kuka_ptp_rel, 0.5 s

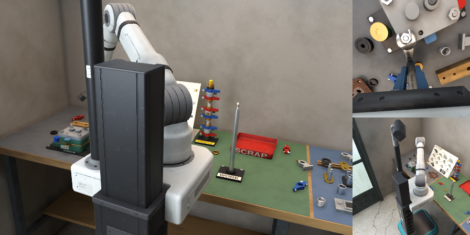R joints -57 51 90 0 38 73, 387 506 897, 1 1 -100, 27 96 1, 18. Torso joints 596. Base. Camera -737 -375 1459, 86 38 -35, 41 -91 3

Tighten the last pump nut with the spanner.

PTP_REL {A1 0.40, A2 -2.22, A3 5.07, A4 0.56, A5 -2.62, A6 17.32}
GRIP(0.0)
